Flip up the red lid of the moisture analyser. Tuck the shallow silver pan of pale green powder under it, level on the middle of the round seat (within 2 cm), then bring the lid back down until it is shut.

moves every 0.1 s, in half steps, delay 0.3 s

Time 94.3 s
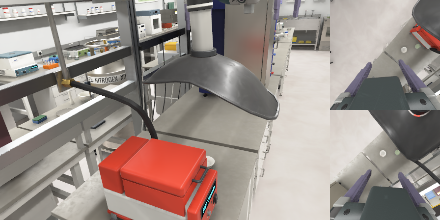C525 R534533512500600500405500469080e491482547 L619529508500600500405500469080e660477544

hold
R500502500 L500502500
R500508500e500506500 L500506500e500506500
R500514500e500514500 L500514500e500514500
R500522500e500524500 L500522500e500522500
R500528500e500530500 L500528500e500528500
R500534500e500536500 L500534500e500536500
R500540500e500540500 L500542500e500542500
R500548500e500544500 L500548500e500546500
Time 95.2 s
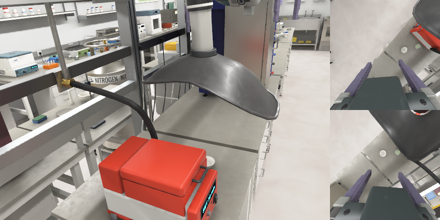C525 R534536512500600500405500469080e491487547 L619533508500600500405500469080e660481544

R500556500e499548502 L500554500e500550500
R500554500e500550500 L500554500e502550501
R500550500e500550500 L500550500e500548500
R500546500e500548500 L500546500e500548500
R500544500e500546500 L500546500e500548500
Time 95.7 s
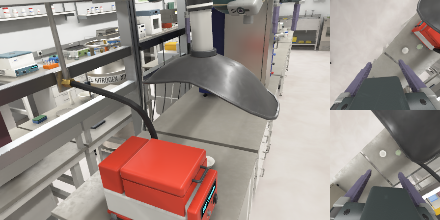C525 R534549512500600500405500469080e491498547 L619545508500600500405500469080e660493544

R500544500e500544500 L500546500e500546500
R500540500e500542500 L500540500e500540500
R500544500e500544500 L500542500e500542500
R500546500e500544500 L500544500e500544500
R500544500e500542500 L500544500e500544500
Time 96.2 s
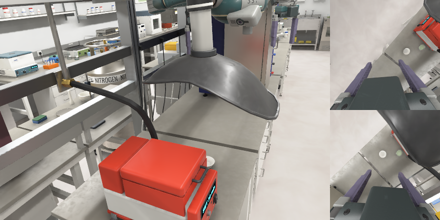C525 R534560512500600500405500469080e491510547 L619557508500600500405500469080e660505544

R500542500e500542500 L500542500e500542500
R500540500e500542500 L500540500e500542500
R500540500e500542500 L500540500e500542500
R500540500e500542500 L500542500e500542500
R500540500e500542500 L500542500e500540500
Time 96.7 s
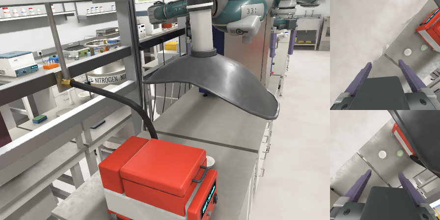C525 R534572512500600500405500469080e491521547 L619568508500600500405500469080e660516544

R500542500e500542500 L500542500e500540500
R500542500e500540500 L500540500e500540500
R500542500e500540500 L500540500e500542500
R500540500e500540500 L500540500e500542500
R500540500e500542500 L500540500e500542500
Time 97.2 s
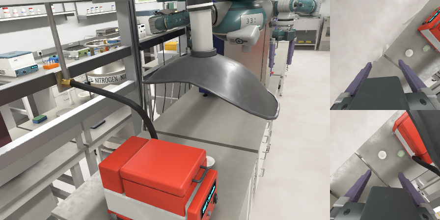C525 R534582512500600500405500469080e491532547 L619579508500600500405500469080e660527544

R500544500e500544500 L500544500e500542500
R500542500e500542500 L500544500e500542500
R500540500e500540500 L500540500e500540500
R500538500e500540500 L500538500e500540500
R500540500e500540500 L500540500e500540500
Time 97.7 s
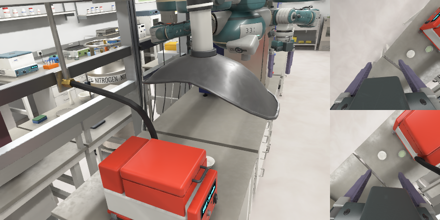C525 R534593512500600500405500469080e491543547 L619589508500600500405500469080e660538544

R500540500e500538500 L500540500e500538500
R500542500e500540500 L500542500e500540500
R500540500e500542500 L500540500e500542500
R500542500e500542500 L500542500e500542500
R500540500e500542500 L500540500e500542500
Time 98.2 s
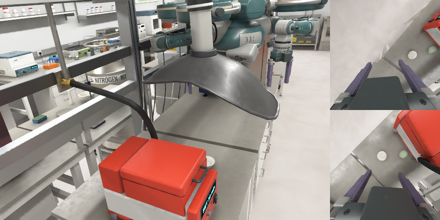C525 R534604512500600500405500469080e491553547 L619600508500600500405500469080e660548544

R500542500e500542500 L500542500e500542500
R500542500e500542500 L500544500e500542500
R500542500e500542500 L500542500e500542500
R500540500e500542500 L500540500e500542500
R500538500e500542500 L500538500e500540500
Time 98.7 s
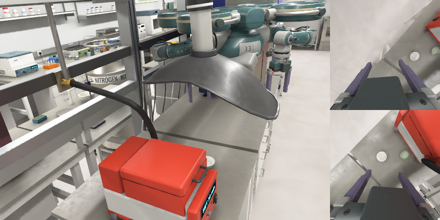C525 R534614512500600500405500469080e491564547 L619611508500600500405500469080e660559544

R500534500e500538500 L500534500e500536500
R500528500e501532498 L500526500e500532500
R500520500e501524498 L500520500e500524500
R500514500 L500514500
hold
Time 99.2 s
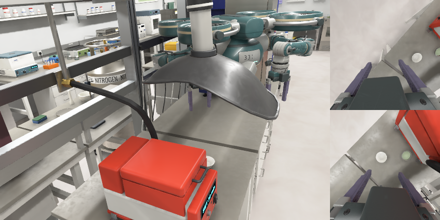C525 R534624513500600500405500469080e491574547 L619620508500600500405500469080e660569544

R500502500
hold
hold
R496514494496498500497
R490530484489494499489
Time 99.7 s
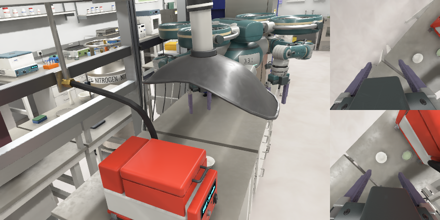C525 R534626513500600500405500469080e491576547 L619622508500600500405500469080e660570544

R485552471483488498500
R484566459476484499480
R489570450471482504500
R493564445469482509478 L500500500
R501546449471486513500e497488492
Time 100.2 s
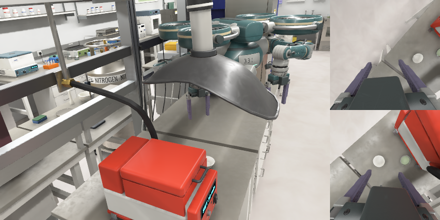C525 R531636507501599489407497462073e491586552 L619623508500600500405500469080e660570544

R507530459476490513500e498456472
R507520463480494513500e504472469
R508516461480494514492e516530481
R515516452475492519500
R523514449474490525493
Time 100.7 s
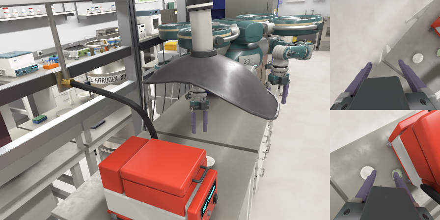C525 R531647496494594468413479455051e491584549 L619622508500600500405500469080e660570544

R525508445472490529500
R525502445472490529496
R522498446474492530500
R521494448476492531500
R519490447476492531500
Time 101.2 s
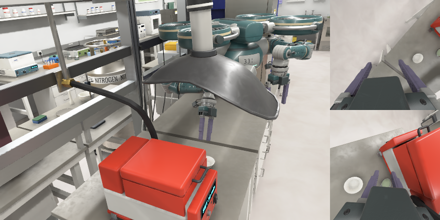C525 R536650482478582447425451456032e502603544 L619622508500600500405500469080e660570544

R518488449475490532500
R516488450475490532500
R514490449475490532500
R511490450476490531500
R507490450476490531500
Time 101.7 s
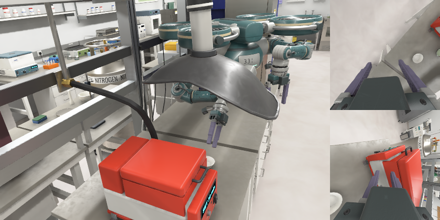C525 R541647469463560429446424464032e515612538 L619623508500600500405500469080e660570544

R500490451477488529500
R492494449476488531500
R484498450477486529500
R478502449475486528500
R470504447475486528500
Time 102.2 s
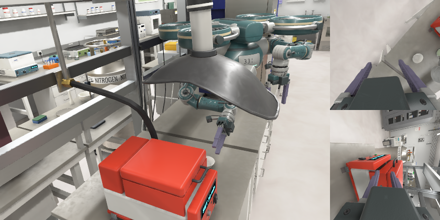C525 R542645456457532416472406479032e521614535 L619623508500600500405500469080e660570544

R468504442477486524500
R466504437481488520500
R466502434487492514500
R471504437
R478502445499500502468
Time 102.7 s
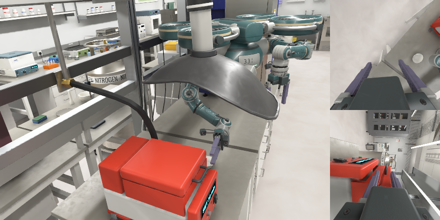C525 R535645441463504407497400497032e526615533 L619623508500600500405500469080e660570544

R484502456
R488502470
R494502486
R497500496
hold
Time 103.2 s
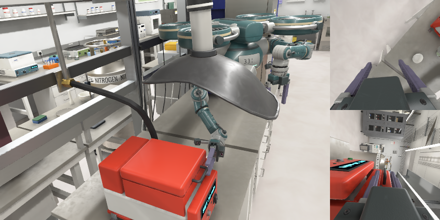C525 R529646428465500406501400500022e537613527 L619623508500600500405500469080e660570544

hold
R500488500496500494500
R500470500495500488500
R500442500490500480500
R496420503486500473500
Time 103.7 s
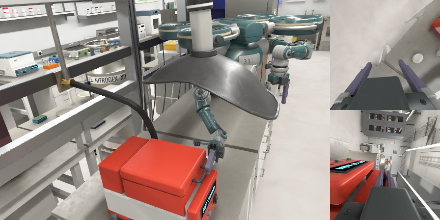C525 R529645428465500406499400500010e537613527 L619623508500600500405500469080e660571544

R491410505484500470500e437474505
R486406506482500469500e442470505
R480404510480500468500e445470507
R474406512480502468500e448468510
R468406515480502468500e452468512
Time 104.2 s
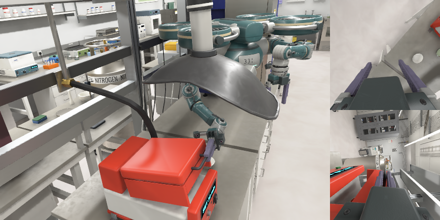C525 R529627428465498406475404511010e522607528 L619622508500600500405500469080e660570544

R463410517482502469500
R456412521483502467500
R453416524482502469500
R447422525482502469500
R441424529483502467500
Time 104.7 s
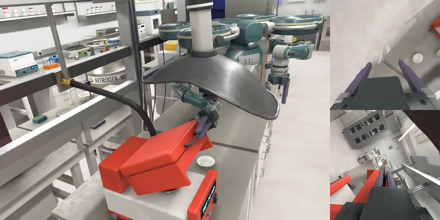C525 R521604432464495407448418525010e510599531 L619622508500600500405500469080e660570544

R436430531483502467500
R433434532482502469500
R428440534482502469500
R425446535483502467500
R425454535485502468500
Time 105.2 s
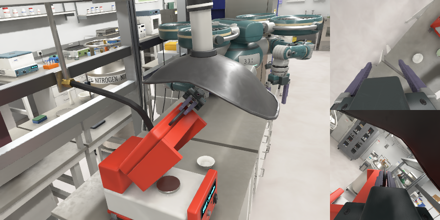C525 R508585439462492408427441535010e498588539 L619622508500600500405500469080e660570544

R428462534487502471500
R439472528489502477500
R457484519494502486522
R475494510497502492500e498484513
hold
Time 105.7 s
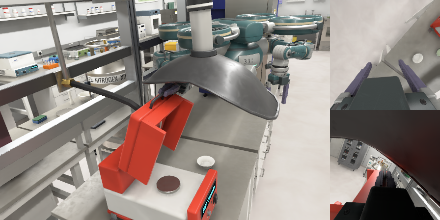C525 R492573447459490409415467542010e491567549 L619623508500600500405500469080e660571544

hold
R493502501500502500500
hold
hold
hold
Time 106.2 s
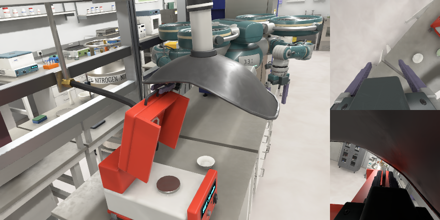C525 R489572448458490410414471543030e491564551 L619622508500600500405500469080e660571544

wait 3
Re497512501
hold
hold
Re497514501
R503500504
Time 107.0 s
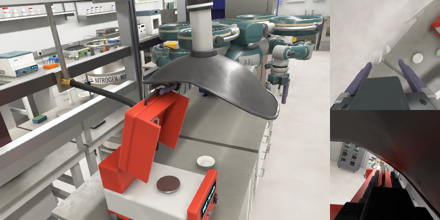C525 R489572448458490410414471543032e490566551 L619622508500600500405500469080e660570544

R510500516
R516506535
R525508557
R537510574497500501500
R551518583491498505500
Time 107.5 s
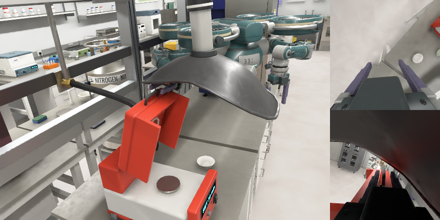C525 R490573450458490410415471543032e490566553 L619623508500600500405500469080e660570544

R558532577486496506494
R565548568480496508500
R559564551481494506491
R542588536493494501500
R523606522508494497497
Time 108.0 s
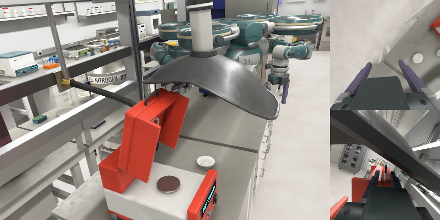C525 R502578469460483410415471543032e489564555 L619623508500600500405500469080e660570544

R509614513519496494500
R502616510524496492500
R495620506529496490500
R491620505532496489497
R489618504533498487500
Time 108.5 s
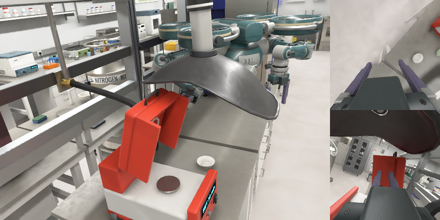C525 R509603476464485408412471539020e491578548 L619623508500600500405500469080e660570544

R487618505533498487500
R484620505535498488500
R484618505537500487500
R485620508537500487500
R484618510536500486500
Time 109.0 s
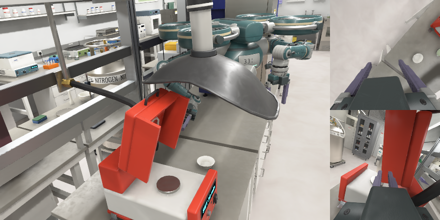C525 R507634477467514407409471528017e492584547 L619623508500600500405500469080e660570544

R484618514536502486500
R485616517535502488500
R489614522532504489500
R491610527529506490500e520540490
R496598531522506491500e522540491
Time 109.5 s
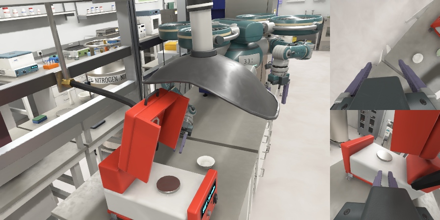C525 R502664480470546416405474520017e495591546 L619623508500600500405500469080e660570544

R498578530517506493500
R500554527511506496500
R502532519505506498500
R502514510
hold
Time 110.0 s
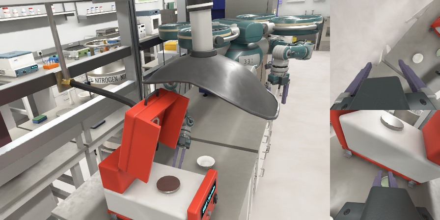C525 R501689487471564429404477519017e500602545 L619622508500600500405500469080e660571544

hold
R501508498
R498520499
R500532500
R500538500
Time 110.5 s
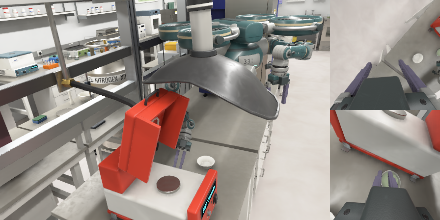C525 R501692489470565430405477521017e501603545 L619623508500600500405500469080e660571544

R500540500
R497540501502500501497
R499534502500500500496
R500526500
R500514500
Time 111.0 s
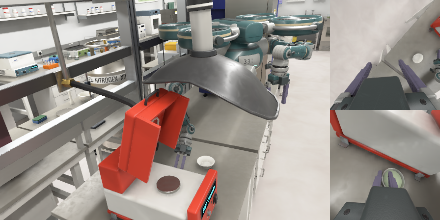C525 R501701488470565430405477521017e507611546 L619623508500600500405500469080e660571544

R500504500
hold
R500500500502500501497
hold
R500500500500500500497
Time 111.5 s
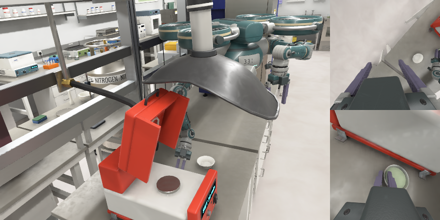C525 R501705488470565430405478521013e510614547 L619623508500600500405500469080e660571544

hold
hold
R500488500
R500472500
R499450497
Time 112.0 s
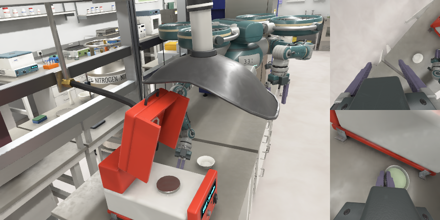C525 R501705488470565430405477520006e510614546 L619623508500600500405500469080e660571544

R504436497
R507430495500502500500
R510430494500504500500
R510446494
R506464496
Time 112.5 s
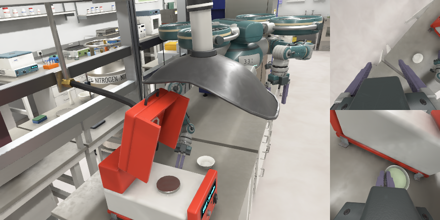C525 R501695488469565431405477521006e501604546 L619623508500600500405500469080e660571544

R505482498
R501494498
hold
hold
R507488499500504500500
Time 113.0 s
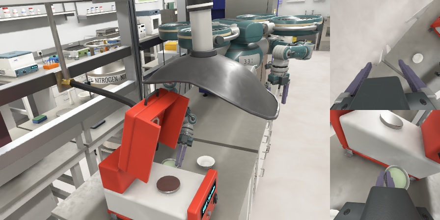C525 R503684487468565431405477522006e498598545 L619623508500600500405500469080e660571544

R515472496500510500500
R526452488498516499500e502484483
R532436476500520500500
R527428453500520500500
R522428433500518500500
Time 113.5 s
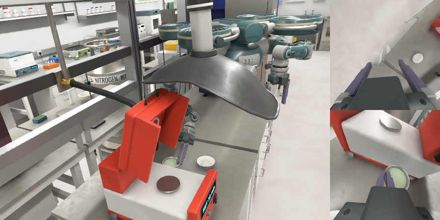C525 R506679486464565433407478528006e498596544 L619623508500600500405500469080e660571544

R512436417500514500500
R503442403499510502500
R495454397499506502500
R490462397500504500500
R480472395498498499500
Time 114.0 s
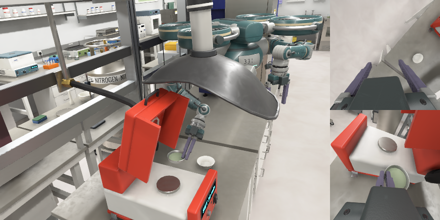C525 R511662469455565439412477541006e502594537 L619623508500600500405500469080e660571544

R472484393498492499500
R466500401500488500500
R467512417499486502500
R475526446497488501500
R486536473
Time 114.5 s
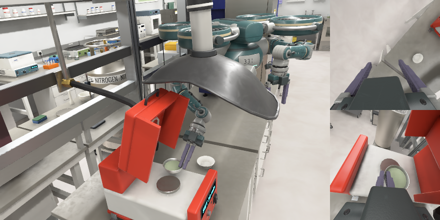C525 R505656442457566439411478539006e512596527 L619623508500600500405500469080e660571544

R494540490
R498534499
R499520502
hold
hold
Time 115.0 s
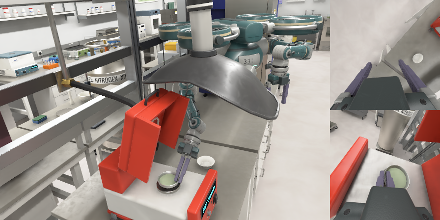C525 R502664435460565436409478535006e522601523 L619623508500600500405500469080e660571544

hold
R500500500502500501513
hold
R500500500500500500500
hold
hold
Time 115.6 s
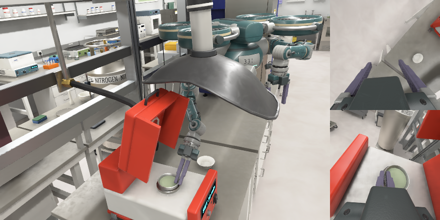C525 R502665435459565436409477534006e523601523 L619623508500600500405500469080e660571544

hold
R503494504
R505484509
R512466517499500502500
R521446526497500505500e447468516
